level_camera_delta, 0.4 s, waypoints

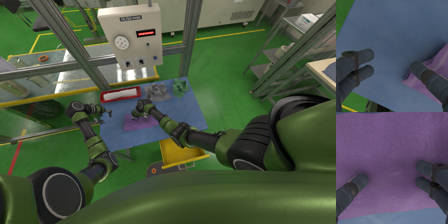R -225 887 396, 1 100 0, 99 0 17, 60, tips 0 -39 145, 12 38 146, -12 37 147. L -455 776 354, 0 100 0, 72 0 69, 45, tips 0 32 145, 12 -30 147, -12 -31 147. Base. Camera 1709, 0 88 47, 100 0 0

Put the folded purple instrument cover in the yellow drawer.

R500506500500500500501t500500500i500501500m500500500 L500500500500500500501t500500500i500500500m500500500 B500500500
